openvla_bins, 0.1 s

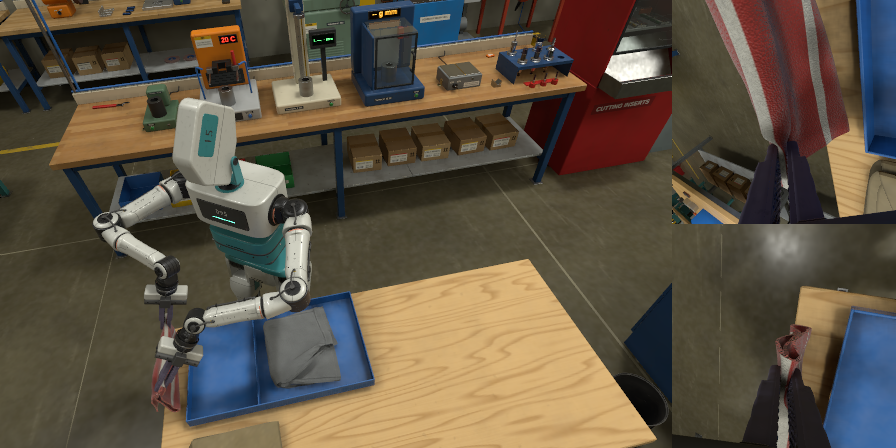R -591 350 1428, -23 83 51, 95 7 31, 9. L -543 504 1274, -50 84 22, 82 37 44, 8. Base. Camera 1386, -4 -71 -70

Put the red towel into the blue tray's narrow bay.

130 130 131 128 127 129 12 130 130 131 130 128 130 10 128 128 128
